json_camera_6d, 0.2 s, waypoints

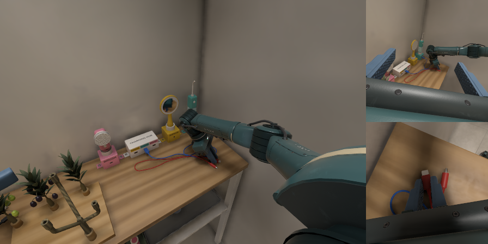R 130 152 747, 51 78 37, -33 57 -75, 15. L -279 52 252, 53 -45 72, 84 36 -40, 110. Base. Head -32 37. Camera 585, 0 -80 -60
{"right": {"position": [0.130, 0.152, 0.747], "rotation": [0.796, -0.255, -0.549, -0.334, 0.572, -0.749], "gripper": 0.015}, "left": {"position": [-0.279, 0.052, 0.252], "rotation": [0.074, -0.819, -0.570, 0.844, 0.356, -0.401], "gripper": 0.110}, "base": [0.000, 0.000, 0.000], "head": [-0.564, 0.643]}

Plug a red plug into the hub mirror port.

{"right": {"position": [0.130, 0.136, 0.735], "rotation": [0.799, -0.261, -0.542, -0.322, 0.576, -0.752], "gripper": 0.000}, "left": {"position": [-0.279, 0.051, 0.251], "rotation": [0.074, -0.819, -0.569, 0.844, 0.355, -0.401], "gripper": 0.110}, "base": [0.000, 0.000, 0.001], "head": [-0.564, 0.643]}
